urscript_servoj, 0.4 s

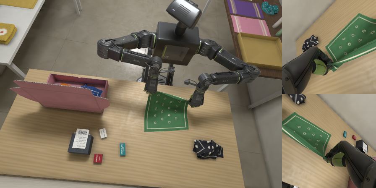R joints 117 46 -98 132 86 -85 87, 365 -131 165, -20 0 -98, 98 -1 -20, 0, tips 13 46 124, 22 50 126, 3 52 126, -13 47 122, -28 49 109. L joints 104 48 -96 127 76 -84 80, 399 146 120, -21 1 -98, -98 0 21, 0, tips 14 -41 124, 22 -51 126, 4 -49 126, -13 -47 121, -28 -49 110. Torso joints 328. Base. Camera 835 -256 1082, -43 5 -90, -8 99 10
servoj([2.0388, 0.8013, -1.7127, 2.3027, 1.4973, -1.4757, 1.5124]) # right
rq_move(255) # right
set_thumb([0.013, 0.046, 0.124]) # right
set_index([0.022, 0.050, 0.126]) # right
set_middle([0.003, 0.052, 0.126]) # right
set_ring([-0.013, 0.047, 0.122]) # right
set_little([-0.028, 0.049, 0.109]) # right
servoj([1.8212, 0.8393, -1.6766, 2.2209, 1.3264, -1.4595, 1.3948]) # left
rq_move(255) # left
set_thumb([0.014, -0.041, 0.124]) # left
set_index([0.022, -0.051, 0.126]) # left
set_middle([0.004, -0.049, 0.126]) # left
set_ring([-0.013, -0.047, 0.121]) # left
set_little([-0.028, -0.049, 0.110]) # left
set_torso([0.328])
set_base([0.000, 0.000, 0.0000])

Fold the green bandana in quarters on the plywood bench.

servoj([2.0165, 0.7693, -1.7546, 2.1531, 1.4677, -1.4277, 1.3951]) # right
rq_move(254) # right
set_thumb([0.019, 0.078, 0.108]) # right
set_index([0.019, 0.030, 0.117]) # right
set_middle([0.005, 0.041, 0.121]) # right
servoj([1.8097, 0.8276, -1.6796, 2.1621, 1.3201, -1.4424, 1.3511]) # left
set_thumb([0.019, -0.072, 0.108]) # left
set_index([0.019, -0.032, 0.117]) # left
set_middle([0.005, -0.038, 0.120]) # left
set_little([-0.028, -0.049, 0.109]) # left
set_torso([0.327])
set_base([0.000, 0.000, -0.0002])
